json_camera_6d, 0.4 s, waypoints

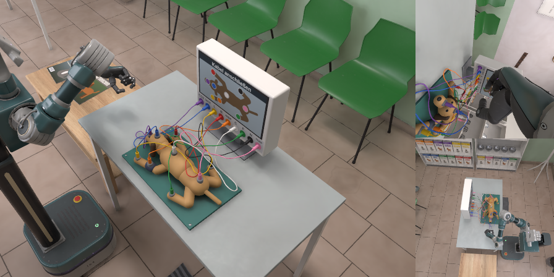R -339 -206 1545, 59 79 -15, 75 -47 46, 12, tips 18 27 106, 17 66 108, 6 43 74, -10 40 66, -22 39 60. Base. Camera 1209, 0 -67 -74
{"arm": {"position": [-0.339, -0.206, 1.545], "rotation": [-0.296, 0.389, 0.872, 0.753, -0.467, 0.464], "gripper": 0.012, "thumb": [0.018, 0.027, 0.106], "index": [0.017, 0.066, 0.108], "middle": [0.006, 0.043, 0.074], "ring": [-0.010, 0.040, 0.066], "little": [-0.022, 0.039, 0.060]}, "base": [0.000, 0.000, 0.000]}

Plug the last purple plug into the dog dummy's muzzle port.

{"done": true}
